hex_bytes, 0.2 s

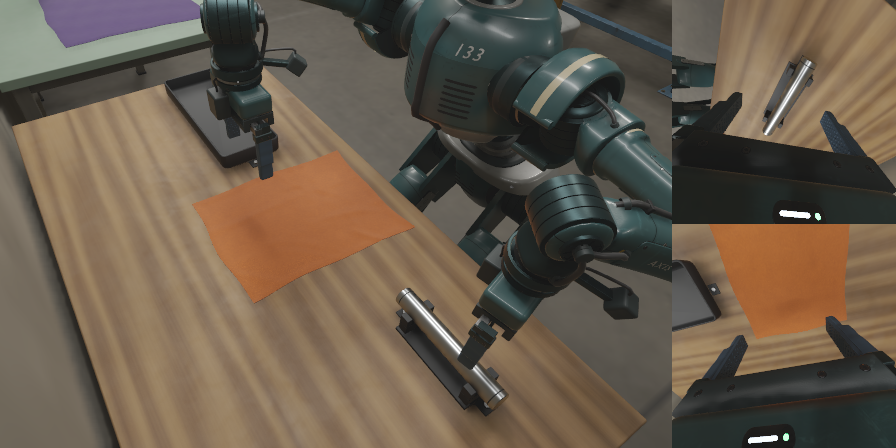R -127 473 607, 0 100 0, 53 0 -85, 110. L 206 506 315, -3 99 10, -68 6 -73, 110. Base. Camera 640, 2 73 69, 100 -2 0

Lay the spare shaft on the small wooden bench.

80080080080080080000075782D7F77D587F981000800800800
